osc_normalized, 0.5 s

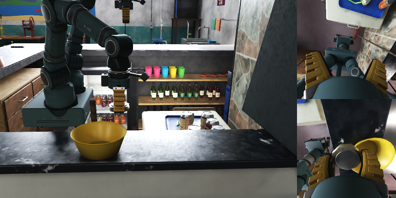R 376 -600 1174, -2 2 -100, 5 -100 -2, 62. L 393 -21 1421, 0 0 -100, 0 -100 0, 87. Camera 418 -1458 1469, 6 95 -30, 100 -6 1

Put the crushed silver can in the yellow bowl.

[-0.317, -0.437, -0.075, 0.000, 0.000, 0.000, 0.24, 0.000, 0.000, 0.000, 0.000, 0.000, 0.000, -1.00]
